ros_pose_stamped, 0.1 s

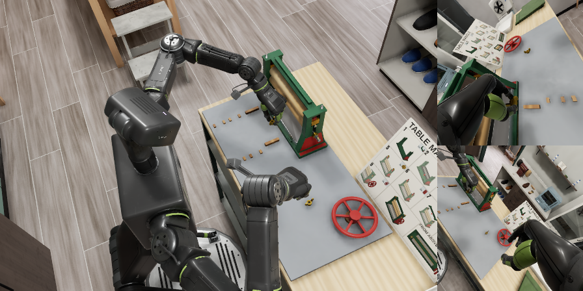R 351 -195 393, 0 0 -100, 86 50 0, 18, tips 15 24 124, 15 69 125, 7 44 74, -10 40 66, -22 39 59. L 462 220 144, 1 0 -100, -55 83 -1, 5, tips 15 -33 124, 16 -61 126, 7 -45 63, -10 -42 56, -22 -42 51. Base. Camera 161 -618 1310, 6 56 -82, 96 -26 -11
right_pose: {position: {x: 0.3513, y: -0.1947, z: 0.3928}, orientation: {x: 0.498, y: 0.867, z: 0.000, w: 0.000}}
right_gripper: {position: 0.0176}
right_thumb: {thumb_x: 0.0153, thumb_y: 0.0240, thumb_z: 0.1243}
right_index: {index_x: 0.0150, index_y: 0.0693, index_z: 0.1253}
right_middle: {middle_x: 0.0067, middle_y: 0.0438, middle_z: 0.0745}
right_ring: {ring_x: -0.0101, ring_y: 0.0404, ring_z: 0.0661}
right_little: {little_x: -0.0218, little_y: 0.0386, little_z: 0.0591}
left_pose: {position: {x: 0.4623, y: 0.2200, z: 0.1444}, orientation: {x: -0.288, y: 0.958, z: -0.001, w: 0.007}}
left_gripper: {position: 0.0049}
left_thumb: {thumb_x: 0.0148, thumb_y: -0.0330, thumb_z: 0.1245}
left_index: {index_x: 0.0161, index_y: -0.0605, index_z: 0.1255}
left_middle: {middle_x: 0.0067, middle_y: -0.0453, middle_z: 0.0630}
left_ring: {ring_x: -0.0103, ring_y: -0.0419, ring_z: 0.0563}
left_little: {little_x: -0.0220, little_y: -0.0420, little_z: 0.0511}
base: {forward: 0.0000, left: 0.0000, turn_left: 0.000}

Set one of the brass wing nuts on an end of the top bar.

right_pose: {position: {x: 0.3511, y: -0.1947, z: 0.3928}, orientation: {x: 0.498, y: 0.867, z: 0.001, w: 0.000}}
right_thumb: {thumb_x: 0.0152, thumb_y: 0.0241, thumb_z: 0.1243}
right_index: {index_x: 0.0151, index_y: 0.0695, index_z: 0.1251}
right_middle: {middle_x: 0.0066, middle_y: 0.0439, middle_z: 0.0747}
right_ring: {ring_x: -0.0101, ring_y: 0.0404, ring_z: 0.0663}
right_little: {little_x: -0.0216, little_y: 0.0388, little_z: 0.0587}
left_pose: {position: {x: 0.4702, y: 0.2647, z: 0.1743}, orientation: {x: -0.288, y: 0.958, z: -0.001, w: 0.006}}
left_gripper: {position: 0.0000}
left_thumb: {thumb_x: 0.0146, thumb_y: -0.0428, thumb_z: 0.1216}
left_index: {index_x: 0.0166, index_y: -0.0511, index_z: 0.1227}
left_ring: {ring_x: -0.0106, ring_y: -0.0422, ring_z: 0.0559}
left_little: {little_x: -0.0217, little_y: -0.0422, little_z: 0.0512}
base: {forward: 0.0000, left: -0.0001, turn_left: 0.000}
